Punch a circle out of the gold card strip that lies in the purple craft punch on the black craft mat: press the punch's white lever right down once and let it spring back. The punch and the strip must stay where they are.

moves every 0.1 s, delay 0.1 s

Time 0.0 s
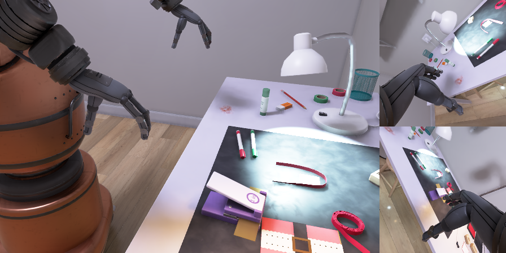C529 R469564359501600500600499506081t513490603i518589604m503590605r489590602e394463372 L500555467500600500400500495081t513510603i518411604m503411605r489410602e415463483

hold
R504501501500501500500
R510503502500503501500
R519506504499506503500
R528510506498510504500
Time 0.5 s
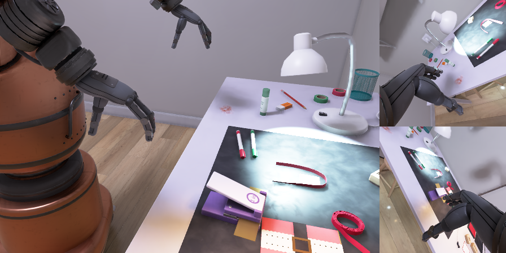C529 R472566360499600500600501502081t513490603i518589604m503590605r489590602e396464373 L500555467500600500400500495081t513510603i518411604m503411605r489410602e415463483

R534513507498512505500
R537515507499513505500
R538516508498513505500
R536518507498513506500
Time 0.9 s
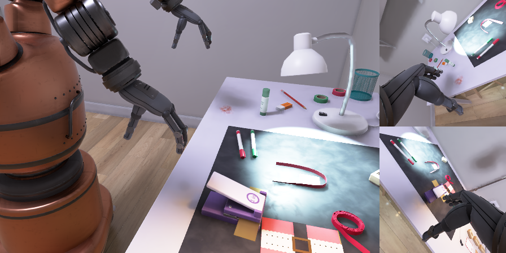C529 R487572363491600499598508484081t513490603i518589604m503590605r489590602e415467384 L500555467500600500400500495081t513510603i518411604m503411605r489410602e415463483

R532517506498512505500
R527517505498510504500
R519514503498508502500 L499499500
R512510502498505501500
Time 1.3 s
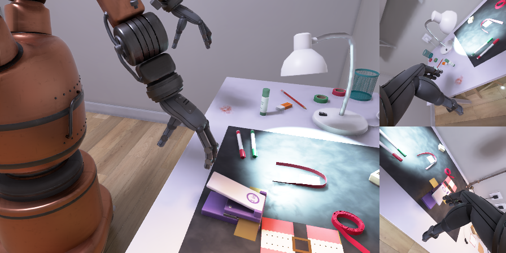C529 R500580366484599499594515468081t513490603i518589604m503590605r489590602e435478403 L500555467500600500400500495081t513510603i518411604m503411605r489410602e415463483

R506505501499503501500
hold
hold
R499500500
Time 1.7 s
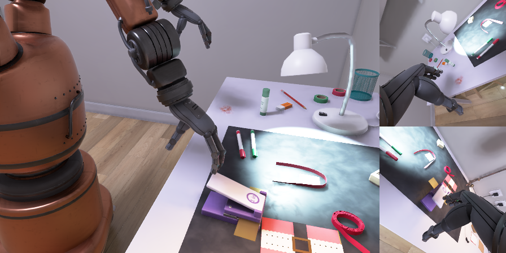C529 R502582366482598498592516464081t513490603i518589604m503590605r489590602e439483408 L500555467500600500400500495081t513510603i518411604m503411605r489410602e415463483

hold
R500501501
R501506502
R502511502
R502514502
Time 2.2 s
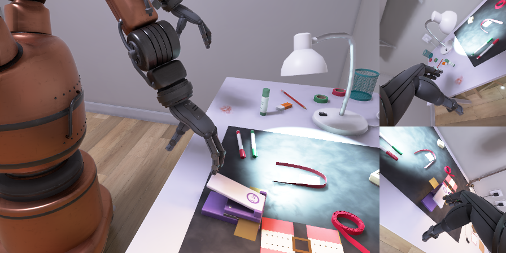C529 R503583367483598498592516464081t513490603i518589604m503590605r489590602e440483408 L500555467500600500400500495081t513510603i518411604m503411605r489410602e415463483

R501516501
R499516501
R497515502
R496515502
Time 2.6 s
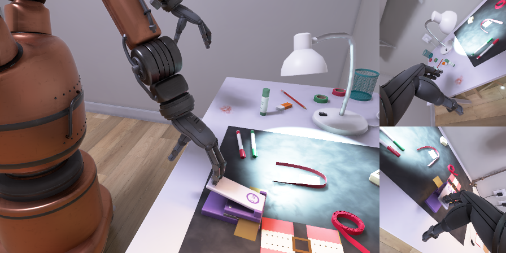C529 R503590367483598498592515464081t513490603i518589604m503589605r489590602e441488406 L500555467500600500400500495081t513510603i518411604m503411605r489410602e415463483

R496514501
R496513501
R495515502
R495517502
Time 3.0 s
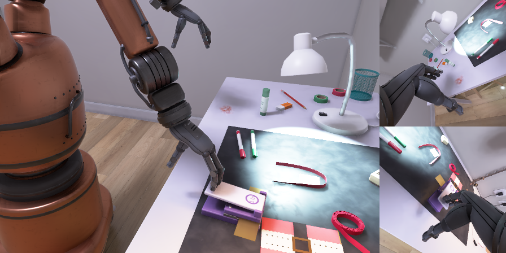C529 R503594368485599497592513464081t513490603i518589604m503590604r489590602e441489404 L499555467500600500400500495081t513510603i518411604m503411605r489410602e415463483

R494519501502499504500m501500502
R493521501
R493523502m502501503
R493522502m502501504
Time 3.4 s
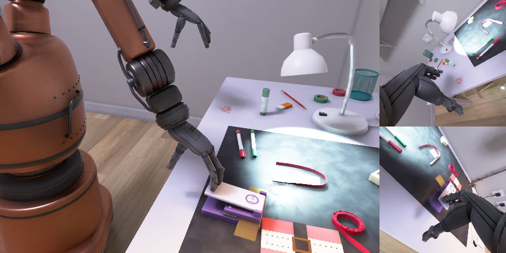C529 R503595368488599495593510464081t513490603i517589604m502589603r489590602e441489401 L499555467500600500400500495081t513510603i518411604m503411605r489410602e415463483

R493521502
hold
Rm502500503
R495516501
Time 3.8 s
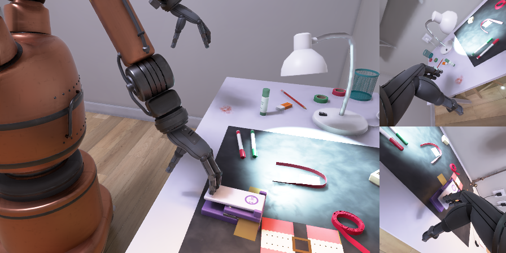C529 R502597368487599495593510464081t513490603i518589604m503590605r489590602e441490400 L499555467500600500400500495081t513510603i518411604m503411605r489410602e415463483

hold
R495515501
R496512501
R497507500
R498501500
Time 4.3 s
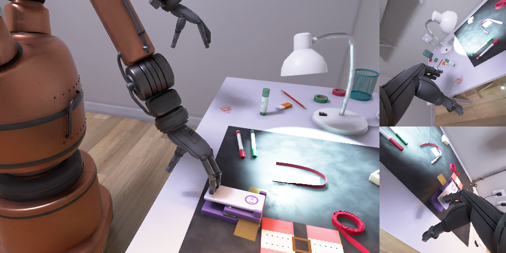C529 R502596368487599495593511464081t513490603i518589604m503590606r489590602e441490401 L499555467500600500400500495081t513510603i518411604m503411605r489410602e415463483

R500494500
R502486499502500503500
R503481499m501500500
R502478499m501501499
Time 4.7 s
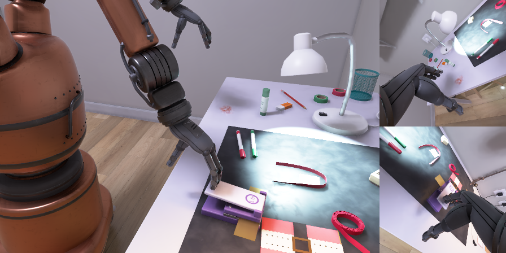C529 R503592367484599497592514464081t513490603i518589604m504589607r489590602e441488404 L499555467500600500400500495081t513510603i518411604m503411605r489410602e415463483

R500475500
R496471502m500500499
R492467503m499500499e491477512
R487467505m498500499e487473512
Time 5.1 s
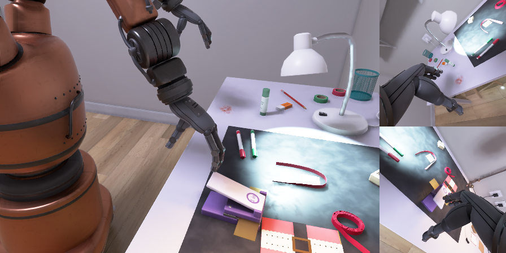C529 R502580368483598498592515465081t513490603i518589604m505590606r489590602e439482408 L500555467500600500400500495081t513510603i518411604m503411605r489410602e415463483

R483471507e485473509
R484478506
R488486504
R494494502
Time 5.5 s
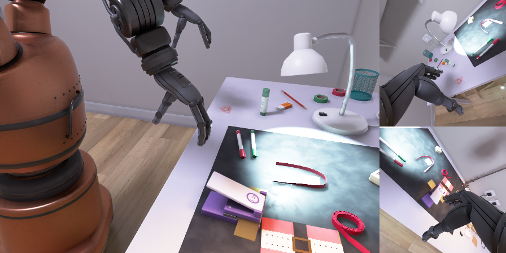C529 R496569370483598498592515465081t513490603i518589604m503590605r489590602e433471412 L500555467500600500400500495081t513510603i518411604m503411605r489410602e415463483

R498498501
hold
hold
R500500500
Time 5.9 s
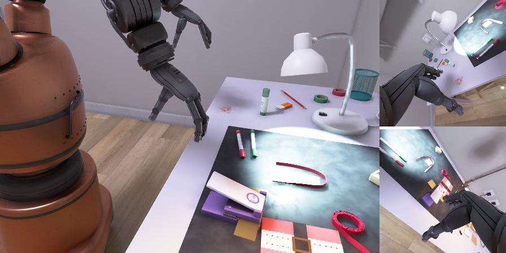C529 R495568371483598498592516465081t513490603i518589604m503590605r489590602e431469413 L500555467500600500400500495081t513510603i518411604m503411605r489410602e415463483

hold
hold
hold
hold
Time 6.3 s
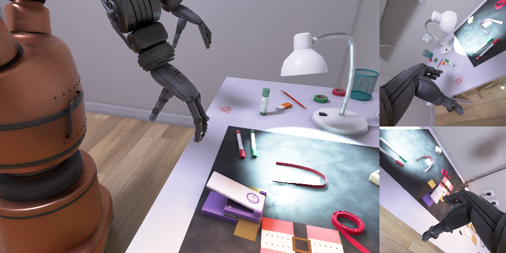C529 R495568371482598498592516465081t513490603i518589604m503590605r489590602e432469413 L500555467500600500400500495081t513510603i518411604m503411605r489410602e415463483

hold
hold
hold
hold
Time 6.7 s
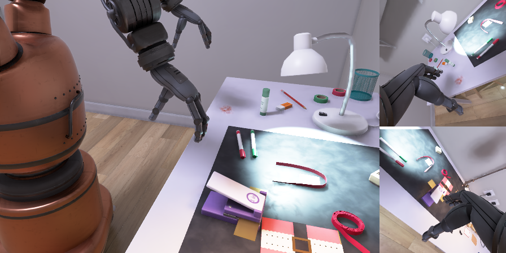C529 R495568371482598498592516465081t513490603i518589604m503590605r489590602e432469413 L500555467500600500400500495081t513510603i518411604m503411605r489410602e415463483

done
